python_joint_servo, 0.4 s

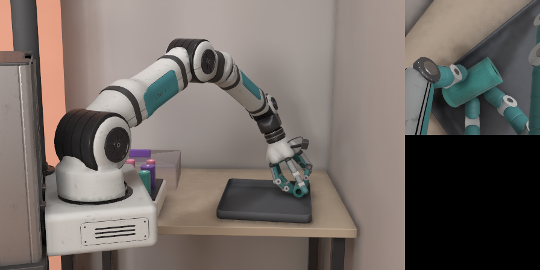R joints -42 62 57 151 -54 85, 676 427 33, 38 -19 -91, -81 42 -42, 29, tips 0 -23 146, 100 -33 140, 13 18 146, -13 18 147, -99 -32 140. Torso joints 633. Base. Camera -9 -1116 554, 24 95 -22, 97 -25 0
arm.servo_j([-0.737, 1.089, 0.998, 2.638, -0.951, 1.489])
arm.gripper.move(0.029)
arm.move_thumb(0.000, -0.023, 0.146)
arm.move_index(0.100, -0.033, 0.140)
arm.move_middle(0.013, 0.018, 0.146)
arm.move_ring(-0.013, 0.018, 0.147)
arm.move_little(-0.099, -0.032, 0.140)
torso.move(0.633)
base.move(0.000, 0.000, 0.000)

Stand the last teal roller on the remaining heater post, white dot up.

arm.servo_j([-0.734, 0.962, 1.239, 2.607, -0.755, 1.340])
arm.gripper.move(0.015)
arm.move_thumb(0.000, -0.019, 0.145)
arm.move_index(0.104, -0.034, 0.136)
arm.move_middle(0.012, 0.015, 0.145)
arm.move_ring(-0.012, 0.013, 0.145)
arm.move_little(-0.098, -0.032, 0.141)
